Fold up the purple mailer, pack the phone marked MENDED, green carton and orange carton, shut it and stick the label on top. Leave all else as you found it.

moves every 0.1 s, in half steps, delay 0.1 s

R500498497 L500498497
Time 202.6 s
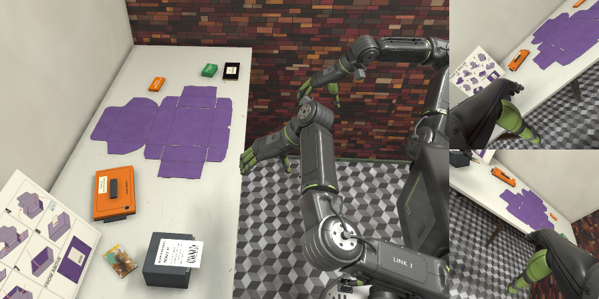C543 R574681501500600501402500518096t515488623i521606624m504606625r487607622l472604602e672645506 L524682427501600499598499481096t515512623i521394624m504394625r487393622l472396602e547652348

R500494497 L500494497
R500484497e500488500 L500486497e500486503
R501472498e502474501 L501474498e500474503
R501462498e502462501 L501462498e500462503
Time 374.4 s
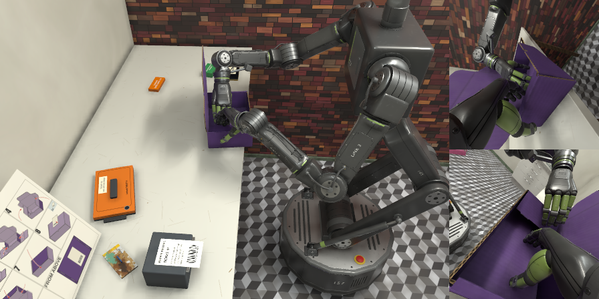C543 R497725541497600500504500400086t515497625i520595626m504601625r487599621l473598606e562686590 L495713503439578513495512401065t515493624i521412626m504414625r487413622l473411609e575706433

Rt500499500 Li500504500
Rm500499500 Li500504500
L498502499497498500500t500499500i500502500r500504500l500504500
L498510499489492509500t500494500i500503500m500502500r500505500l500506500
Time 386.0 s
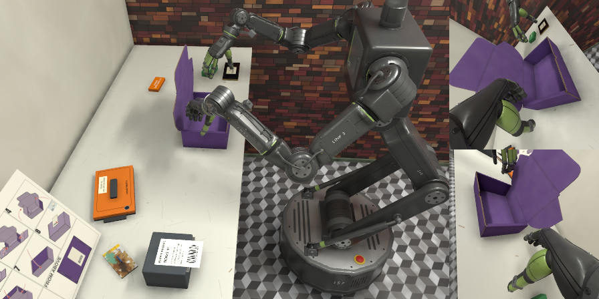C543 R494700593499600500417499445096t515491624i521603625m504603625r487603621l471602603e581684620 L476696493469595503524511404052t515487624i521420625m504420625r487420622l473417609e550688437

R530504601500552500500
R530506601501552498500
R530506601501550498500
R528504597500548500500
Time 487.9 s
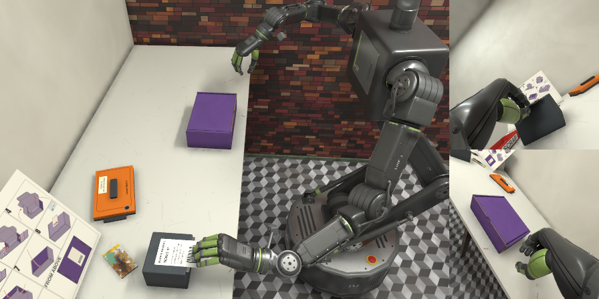C543 R516690570492600497407491465021t515529624i521565625m504565625r488566622l473568610e592658636 L479708379410542508542591496000t515458624i520444625m504444626r487446622l473447610e595700411

L508492499
L513478497
L519464495
L525444495
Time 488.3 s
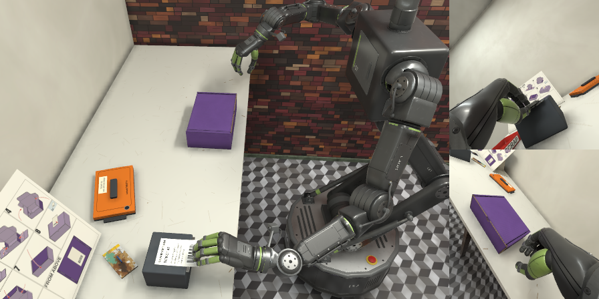C543 R516690570492600497407491465021t515529624i521565625m504565625r488566622l473568610e593658636 L480705379410543508543590496000t515457623i521445625m504445625r487447621l473447610e596700410

L523426498r500501500
L520416498e538478458
L518416497e536470454
L515426497e528472461
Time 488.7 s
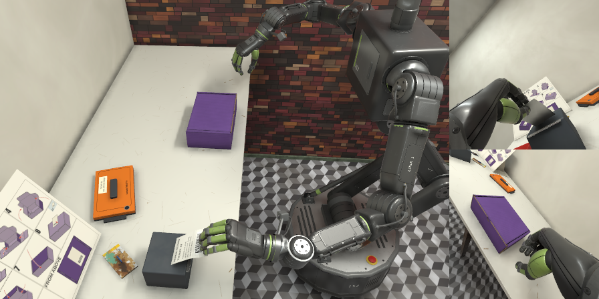C543 R516690570492600497407491465021t515529624i521565625m504565625r488566622l473568610e593658636 L485690379410543508543590496000t516457623i521445625m504445624r487448621l473447610e605698403

L513444500e520476470
L509464502500500503500e513484482
Le505494494
L502496501
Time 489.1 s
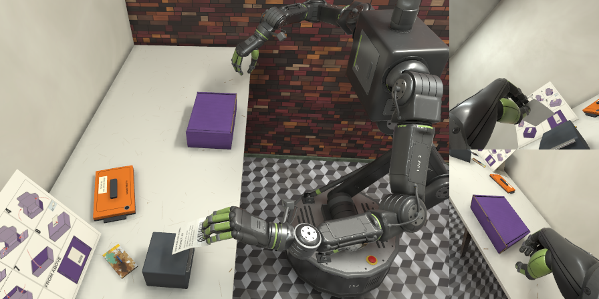C543 R516690570492600497407491465021t515529624i521565625m504565625r488566622l473568610e592658636 L487680379410542508542591496000t516457623i521445625m504445624r487448621l473447610e609692396

hold
Rt500501500m500499500r500499500l500498500 L503496500500500500500
R500498500500498500500t500505500i500497500m500496500r500495500l500495500 L503496513
R496498499500494500500l500495500 L504496532
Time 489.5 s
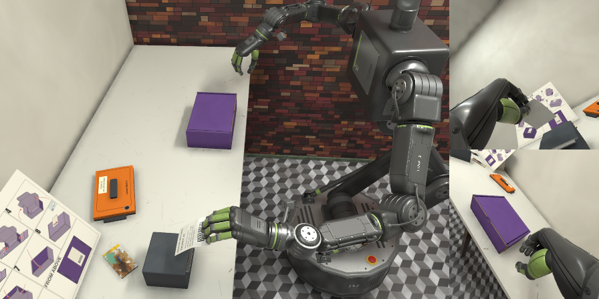C543 R516690570492600497407491465020t515529624i521565625m504564625r488565622l473567610e592658636 L487680379410542508542591496000t516457623i521445625m504445624r487448621l473447610e609692396

R488498498501490498500t500505500i500496500m500495500r500495500l500495500 L505498559
R480498499501488498500i500496500 L506496583t500493498
R478498498501486498500t500502499i500501500m501500500 L506496596
R480498496503484500500t501508497i500497499m500499499 L506494599
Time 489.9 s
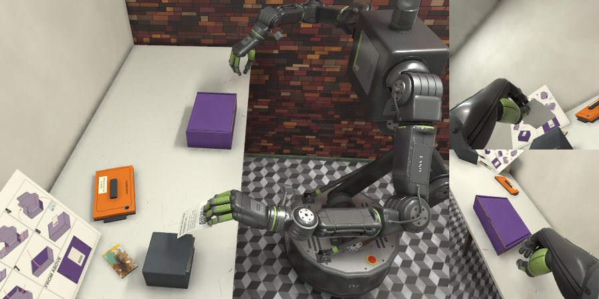C543 R512690569493600497410493458010t515535624i521560625m504559625r488560622l473561610e590659635 L487680394410542508542591496000t515457623i521445625m504445624r487448621l473447610e613694397

R480498496503484500500t500502499i500499500m500499500 L506494599
R477498496501484498500t500506499i500496500m500498500 L507494597
R477498496501484498500t501509498i500495499m500497500 L507496597499502502500e494496498
R480498496501484498500t501511496i500494498m500497499 L506494599e485500503
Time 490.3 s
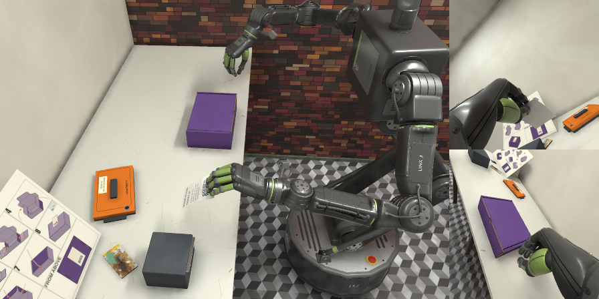C543 R507690568495600498415495447003t515540623i521558625m504558625r488559622l473561610e585661632 L488679415410542508542591496000t515457624i521445625m504445625r487448621l473447610e615694396

R480500496501486498500t499493502i500501501m500501501 L506494599500502500500e478504508
R478498495503486500500t499490503m500502501 L506494599
R478498495503484500500 L506496599
R480498496501484498500i500501500 L507496597
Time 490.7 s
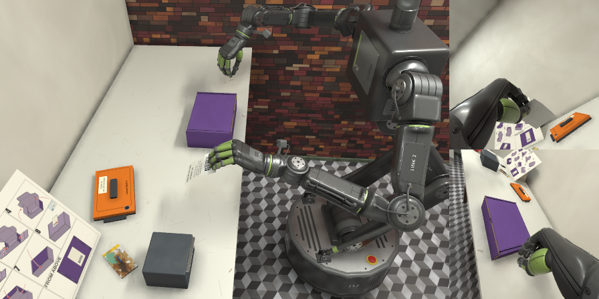C543 R502690567496600499422496437006t515537624i521558626m504558625r488559622l473561610e580663628 L489679437410542509542591496000t515457624i521445625m504445625r487448621l473447610e610694398

R480498496501484498500 L507496597e464526540
R478498495503484500500 L506496599e463530550
R478498495504486498500 L506496599e462530554
R478498495503486497500 L507494597e462528557
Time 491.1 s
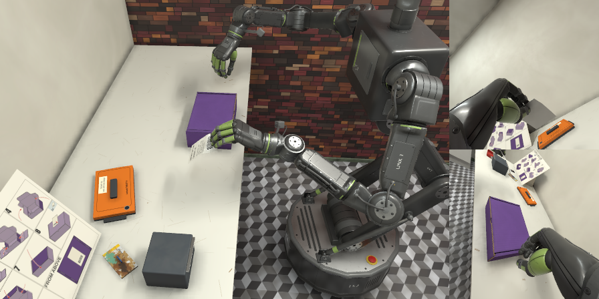C543 R497690566498600500431499428008t515535624i521558625m504558625r488559622l473561610e574663625 L490679459410543509542591496000t515457624i521445625m504445625r487448621l473447610e602699406

R480498493501484498500 L507496597t499493497i500506498m500503499l500501500e464528564
R481498495503484500500 L507496597500502500500e468526570
R480498496503484500500 L507496597
R478498495501486498500 L507496597
